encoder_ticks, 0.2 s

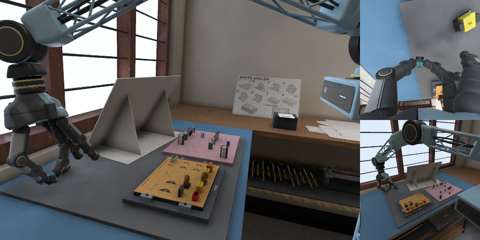R joints -32 70 -4 51 8 68 125, 789 452 75, -17 -2 -98, -13 -99 4, 15, tips 0 -21 175, 30 103 172, 0 17 177, -30 107 171. Torso joints 597. Base. Camera 346 827 330, 33 -92 -23, -94 -35 6
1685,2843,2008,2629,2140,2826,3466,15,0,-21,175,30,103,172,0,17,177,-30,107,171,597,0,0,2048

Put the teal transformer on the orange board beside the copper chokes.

1704,2788,2048,2722,2103,2781,3275,1,0,-13,173,30,95,176,0,5,173,-30,108,171,597,0,0,2048
